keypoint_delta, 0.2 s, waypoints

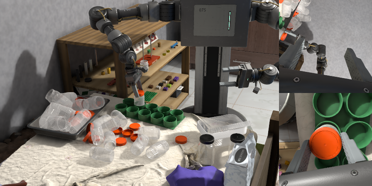R -42 820 1692, 24 97 -6, -32 2 -95, 55. L 358 655 1473, -100 0 -6, 2 -96 -29, 76. Base. Camera 923, -2 44 90, 100 5 0

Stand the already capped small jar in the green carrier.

R500503500503501508497501491 L500500500500501500500501499 B500500500
